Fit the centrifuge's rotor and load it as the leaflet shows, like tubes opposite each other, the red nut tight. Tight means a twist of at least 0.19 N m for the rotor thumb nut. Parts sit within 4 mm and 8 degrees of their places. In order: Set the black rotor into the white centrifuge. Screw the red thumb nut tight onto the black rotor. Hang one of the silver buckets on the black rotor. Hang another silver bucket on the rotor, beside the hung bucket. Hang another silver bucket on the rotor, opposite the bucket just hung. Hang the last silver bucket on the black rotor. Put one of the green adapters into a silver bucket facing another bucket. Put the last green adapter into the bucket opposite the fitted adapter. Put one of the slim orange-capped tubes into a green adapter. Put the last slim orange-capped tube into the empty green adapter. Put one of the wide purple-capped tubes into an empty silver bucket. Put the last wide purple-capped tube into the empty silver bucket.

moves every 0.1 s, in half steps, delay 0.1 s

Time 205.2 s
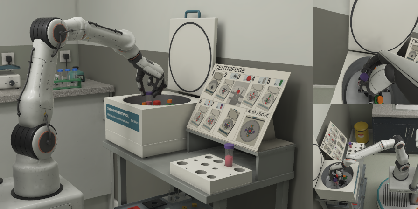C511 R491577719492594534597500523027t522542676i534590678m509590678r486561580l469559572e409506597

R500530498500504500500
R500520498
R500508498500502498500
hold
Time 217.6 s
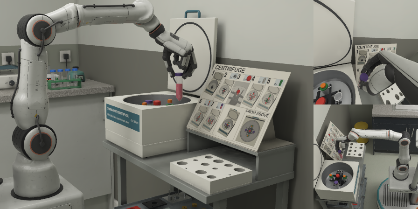C511 R521547668504594534599500487027t521540677i534588679m509589678r486561579l469559572e403503583

R453514588
R463534569
R475548546
R488546521
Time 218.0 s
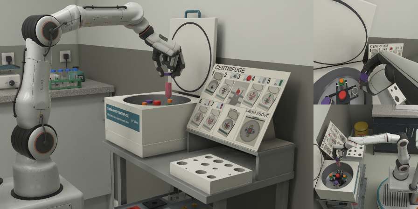C511 R512551687504594533599500487027t521540677i534588679m509589678r486561579l469559572e406504588

R496534504
R498520496
R500508496
R500502498
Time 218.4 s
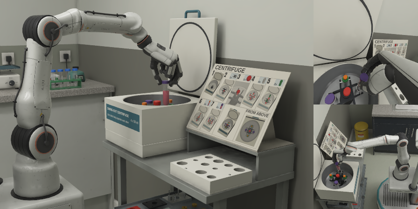C511 R510559690504594534599501487027t521540677i534588679m509589678r486561579l469559572e406504589

R500500498
R498500498
hold
hold
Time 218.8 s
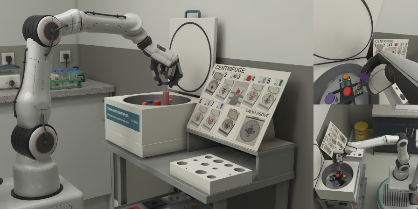C511 R510560690504594534599501487027t521540677i534588679m509589678r486561579l469559572e406504589

hold
hold
R500498496
R501498494
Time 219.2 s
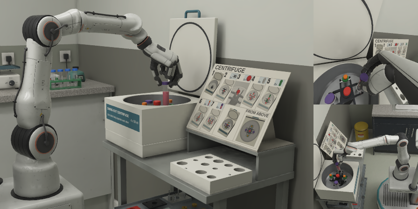C511 R510560690504594534599501487027t521540677i534588679m509589678r486561579l469559572e406504589

hold
hold
hold
hold
